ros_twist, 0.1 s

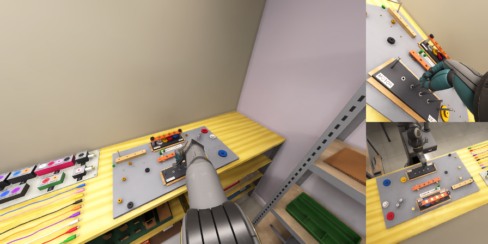R 405 -39 95, 0 0 -100, 100 2 0, 0, tips 12 35 105, 20 44 106, 6 43 105. Base. Camera 20 121 625, 76 -35 -55, -42 -91 0

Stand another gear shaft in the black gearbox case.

twist: {linear: {x: 0.000, y: 0.000, z: 0.000}, angular: {x: 0.00, y: 0.00, z: 0.00}}
gripper: {position: 0.000}
thumb: {thumb_x: 0.000, thumb_y: 0.000, thumb_z: 0.000}
index: {index_x: 0.000, index_y: 0.000, index_z: 0.000}
middle: {middle_x: 0.000, middle_y: 0.000, middle_z: 0.000}
cmd_vel: {linear: {x: 0.000, y: 0.000}, angular: {z: 0.00}}
